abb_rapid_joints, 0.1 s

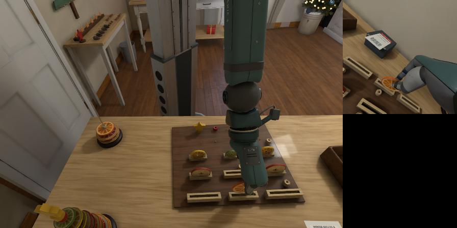R joints 38 96 59 -12 7, 575 -375 103, 5 5 -100, 73 -68 1, 0, tips 15 35 124, 17 50 125, 6 44 69. Torso joints 981. Base. Camera 597 -621 564, -55 43 -71, 67 74 -7
MoveAbsJ [37.8,95.6,59.0,-12.1,6.6], vmax, fine, tool0;
g_MoveTo 0.0;
Set_thumb [15.0,35.4,124.0];
Set_index [16.9,49.8,125.0];
Set_middle [5.9,43.7,69.0];
Set_torso [980.6];
Set_base [0.0,0.0,0.0];

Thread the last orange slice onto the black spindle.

MoveAbsJ [40.2,89.9,69.6,-17.7,14.9], vmax, fine, tool0;
g_MoveTo 0.5;
Set_thumb [16.3,46.3,121.1];
Set_index [17.5,44.0,121.7];
Set_middle [5.9,43.7,67.0];
Set_base [-0.2,0.0,0.0];
